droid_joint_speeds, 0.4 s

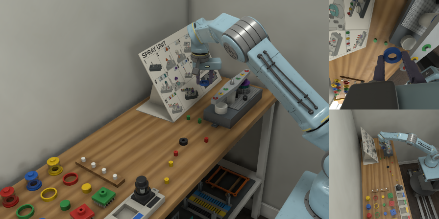R joints -2 48 -40 74 7 81 -8, 640 -200 165, 1 -1 -100, -81 -59 0, 35. Torso joints 481. Base. Camera -19 835 807, 53 -66 -53, -79 -61 -4

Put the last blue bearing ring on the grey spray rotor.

[0.26, -0.18, -0.03, 0.23, -0.03, -0.06, -0.44, 0.60, -0.001, 0.000, 0.000, 0.000]
